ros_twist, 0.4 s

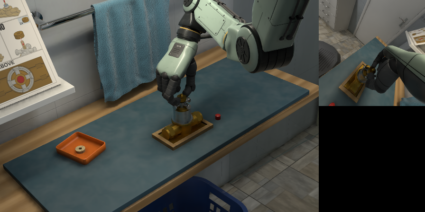R 450 -199 121, 0 0 -100, 16 99 0, 10, tips 22 35 128, 24 75 130, 8 52 86, -13 49 77. Camera -98 792 814, 45 -72 -53, -87 -50 -6

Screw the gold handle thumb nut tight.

twist: {linear: {x: -0.001, y: -0.004, z: -0.001}, angular: {x: 0.00, y: 0.00, z: -0.94}}
gripper: {position: 0.000}
thumb: {thumb_x: 0.000, thumb_y: 0.004, thumb_z: 0.001}
index: {index_x: 0.001, index_y: -0.005, index_z: 0.000}
middle: {middle_x: 0.000, middle_y: 0.000, middle_z: -0.013}
ring: {ring_x: 0.000, ring_y: 0.003, ring_z: -0.010}
